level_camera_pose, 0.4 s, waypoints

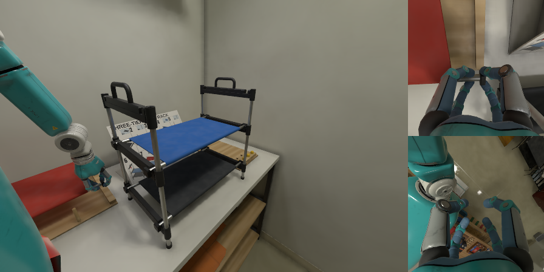R 117 -275 -416, 13 98 -14, -68 -1 -73, 40, tips 0 -27 123, 27 0 123, 0 27 123, -27 0 123. L -394 391 458, -2 98 19, -3 -19 98, 19, tips 0 19 121, 12 0 121, 0 -14 122, -21 0 122. Base. Head 43 23. Camera 497, 0 39 92, 100 0 0
R529431146513598486432499427040t500500500i500500500m500500500r500500500 L401598364498598519497481598019t500500500i500500500m500500500r500500500 B500500500 E500500

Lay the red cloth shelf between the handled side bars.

L401597364496598518498482598004t500466472i458499450m500543446r546499451 E499500
